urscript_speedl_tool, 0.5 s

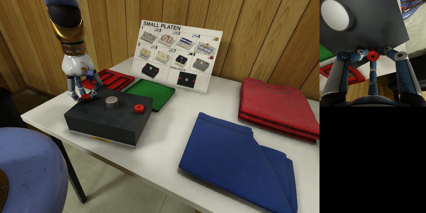R -232 318 465, 0 100 1, -98 0 -19, 25, tips 0 -20 146, 19 10 146, -17 11 146. Camera 416, 4 60 80, 100 -7 0

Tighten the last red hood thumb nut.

speedl(in_tool([0.000, 0.001, 0.000, 0.00, 0.00, 2.11]), a=5)
rq_move(237)
set_thumb([0.000, 0.000, 0.000])
set_index([0.000, 0.000, 0.000])
set_middle([-0.002, -0.003, 0.002])
